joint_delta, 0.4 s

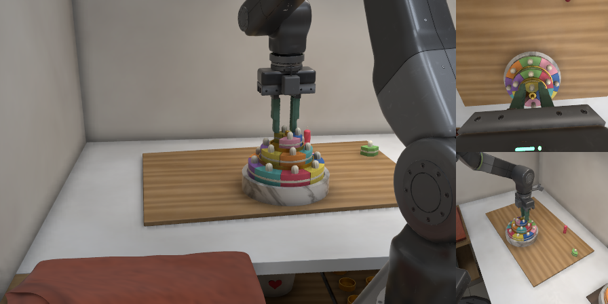R joints 29 39 81 0 59 15, 480 -312 140, 0 0 -100, -70 -72 0, 26. Torso joints 445. Base. Camera -46 599 462, 56 -76 -34, -80 -59 0

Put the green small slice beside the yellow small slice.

R511479472500550492500 B500500500
